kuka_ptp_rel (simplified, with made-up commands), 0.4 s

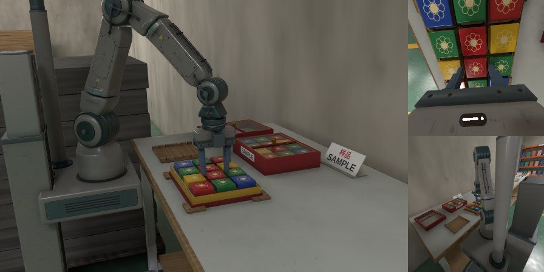R joints 39 15 -4 121 1 43 47, 362 -272 64, 0 -1 -100, 100 0 0, 59. Torso joints 409. Base. Camera 21 -1240 453, 29 92 -27, 95 -31 -3

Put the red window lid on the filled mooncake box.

PTP_REL {A1 -6.90, A2 -2.83, A3 2.06, A4 0.72, A5 -0.92, A6 2.15, A7 9.05}
GRIP(34.4)
